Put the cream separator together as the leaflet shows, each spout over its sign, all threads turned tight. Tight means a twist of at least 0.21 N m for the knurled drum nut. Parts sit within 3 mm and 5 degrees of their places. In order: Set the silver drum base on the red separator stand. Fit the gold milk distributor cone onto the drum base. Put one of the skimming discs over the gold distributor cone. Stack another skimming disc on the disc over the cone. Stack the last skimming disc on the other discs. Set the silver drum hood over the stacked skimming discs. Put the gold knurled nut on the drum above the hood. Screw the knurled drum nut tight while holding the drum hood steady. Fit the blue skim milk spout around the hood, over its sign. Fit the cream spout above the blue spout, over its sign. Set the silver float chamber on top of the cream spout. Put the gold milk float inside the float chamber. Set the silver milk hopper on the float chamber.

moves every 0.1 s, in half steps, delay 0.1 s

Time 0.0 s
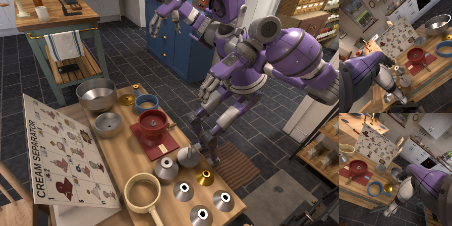C543 R499576451500600500411500455096t515488623i521606624m504606625r487607622e490550527 L543594375500600500589500545096t515512623i521394624m504394625r487393622e629582371

hold
B501502501
B503507504
B506515508
B510523512
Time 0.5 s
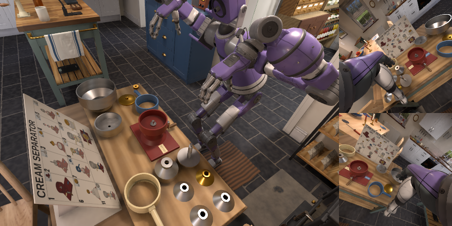C543 R500576449500600500411500455096t515488623i521606624m504606625r487607622e490550526 L543594373500600500589500545096t515512623i521394624m504394625r487393622e629582370

B512528515
B514532517
B514535519
B515535519
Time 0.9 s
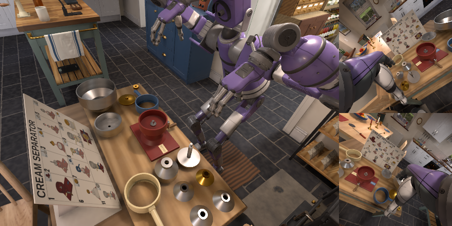C543 R502576432500600500413500451096t515488623i521606624m504606625r487607622e489550510 L550594358500600500587500549096t515512623i521394624m504394625r487393622e635582360

B514533518
B513530516
B510525513
B508519510
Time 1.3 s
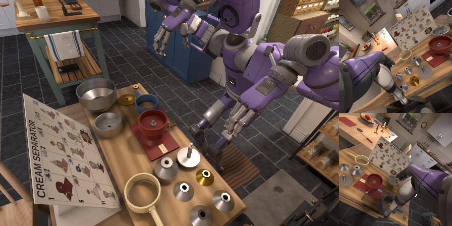C543 R507576412500600500416500446096t515488623i521606624m504606625r487607622e490550489 L558595341500600500584500554096t515512623i521394624m504394625r487393622e643582347

B505511506
hold
hold
hold
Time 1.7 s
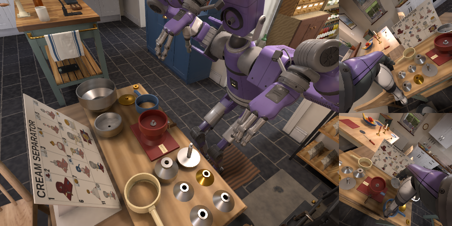C543 R508576406500600500416500445096t515488623i521606624m504606625r487607622e490550481 L560595336500600500584500555096t515512623i521394624m504394625r487393622e646582342

hold
hold
hold
hold
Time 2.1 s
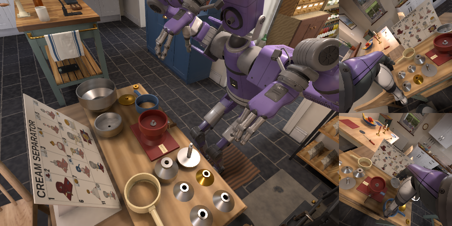C543 R508576407500600500416500445096t515488623i521606624m504606625r487607622e490550482 L560594336500600500584500555096t515512623i521394624m504394625r487393622e646582342

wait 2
L500502497502498501500
L502502494
L502504491503496502500
L500506487505494504500
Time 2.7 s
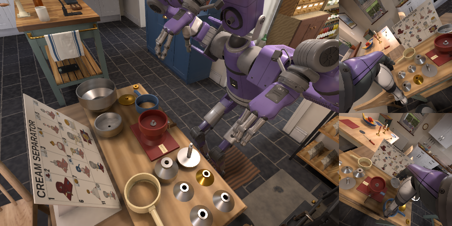C543 R508576407500600500416500445096t515488623i521606624m504606625r487607622e490550482 L560595336500600501583500556096t515512623i521394624m504394625r487393622e646583342

L499508484508492506500
L498510483508492506500
L496512482511492506500
L492514481511492506500
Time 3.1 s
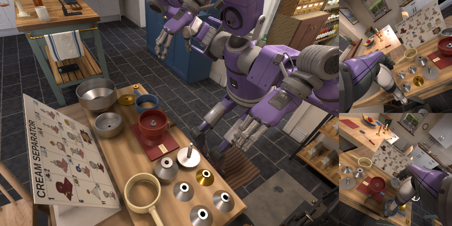C543 R508576407500600500416500445096t515488623i521606624m504606625r487607622e490550482 L560596333495600506580500560096t515512623i521394624m504394625r487393622e646587341

Re500500500 L487516480512492507500e490526493
L483518482512494507500e483532490
Re500500500 L474518485512494507500e474534485
L467520488512496504500e470528483
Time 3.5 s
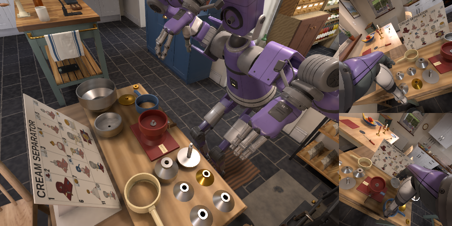C543 R508576407500600500416500445096t515488623i521606624m504606625r487607622e490550482 L557600329490598515577498564096t515512623i521394624m504394625r487393622e644592340

L463516492509496504500e466518485
L456512495508498503500e460514483
L452510497506500502500e458508483
L450508500e450502483
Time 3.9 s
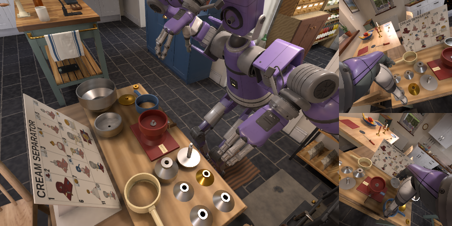C543 R508576407500600500416500445096t515488623i521606624m504606625r487607622e490550482 L549603328488597521576495565096t515512623i521394624m504394625r487393622e637597337

L450504503501500498500e452496484
L449498504500500497500e451484486
L451494506496500495500e452480487
L452492507494500495500e453472490
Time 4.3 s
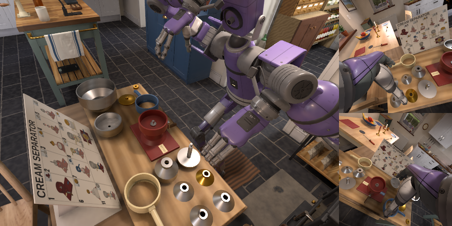C543 R508576407500600500416500445096t515488623i521606624m504606625r487607622e490550482 L538603329490597522576493565096t515512623i521394624m504394625r487393622e627596334

L456490505490500493500e459468492
L460486503489500494500e462464494
Re501500498 L467484500488498493500e467462498
L473482500486496495500e472460501
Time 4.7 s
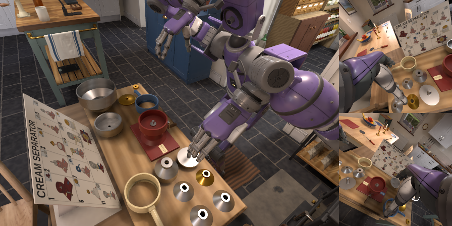C543 R508576407500600500416500445096t515488623i521606624m504606625r487607622e490550482 L530601329494599515575494565096t515512623i521394624m504394625r487393622e617590332

L477480498486496495500e476464502
L481482496488496496500e482462504
L485484494489496494500e486464505
L490484493490496497500e486470505
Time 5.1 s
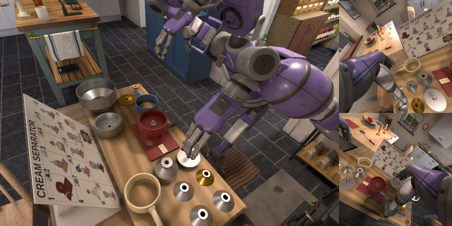C543 R508576407500600500416500445096t515488623i521606624m504606625r487607622e490550482 L525597328498600506573497568096t515512623i521394624m504394625r487393622e612582332

L494488495491496498500e489478504
L495490496494496498500e495482504
L497492498496498499500
hold
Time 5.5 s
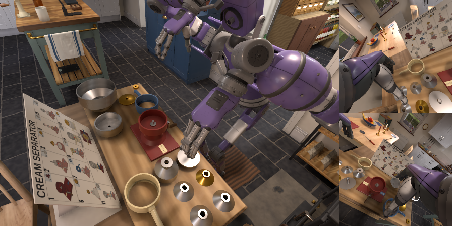C543 R508576407500600500416500445096t515488623i521606624m504606625r487607622e490550482 L524594327500600501571499570096t515512623i521394624m504394625r487393622e610577333

L500500500498500499500
hold
L500500500
hold
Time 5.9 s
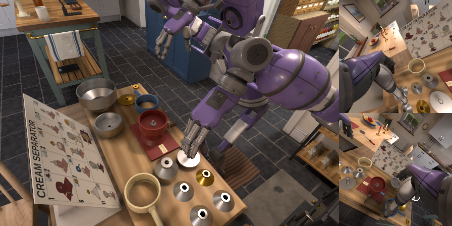C543 R508576407500600500416500445096t515488623i521606624m504606625r487607622e490550482 L524594327500600500571500570096t515512623i521394624m504394625r487393622e610576333

hold
R505506496499500494500
R515514494498498486500
R526522489497498478500
R535528486497498468500e490518497
R545532484495500456500e487522498
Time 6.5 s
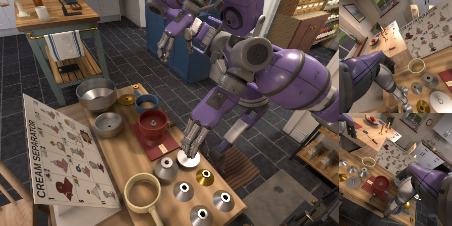C543 R511579406509600499417507445096t515488623i521606624m504606625r487607622e489552481 L524594327500600500571500570096t515512623i521394624m504394625r487393622e610576333

R556532482495502446500e484530495
R568530483497504438500e480538493
R580524483498506426500e478546493
R586512482499512417500e478550493
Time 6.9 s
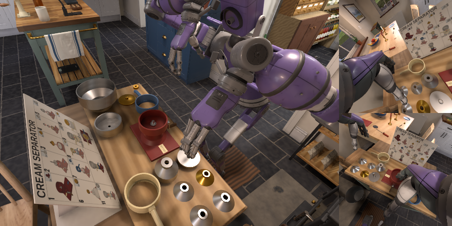C543 R524585402544590496424534445096t515488623i521606624m504606625r487607622e486558480 L524594327500600500571500570096t515512623i521394624m504394625r487393622e610576333

R590496483503518405500e476558495
R585476483509522397500e477562498
R576454482517526388500e478568496
R556434479526530382500e480572500
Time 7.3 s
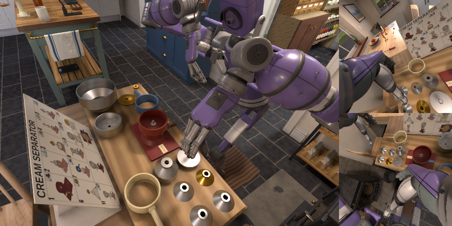C543 R544583398588546489455576453096t515488623i521606624m504606625r487607622e481569478 L524594327500600500571500570096t515512623i521394624m504394625r487393622e610576333

R529416472535534376500e483572502
R496404462545540366500e486572509
R459400452553542365500e489562514
R422408441561542366500e492552517
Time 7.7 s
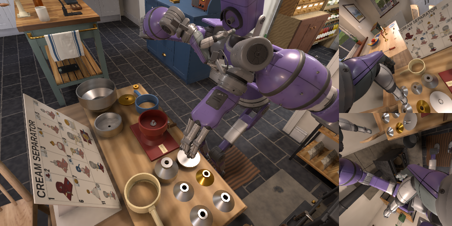C543 R551563391589468467525594478096t515488623i521606624m504606625r487607622e478583479 L524594327500600500571500570096t515512623i521394624m504394625r487393622e610576333

R391422436564540368500e494538521
R372446437566540372500e495524526
R360468443564540378500e497506528
R356488455560540383500e498494533
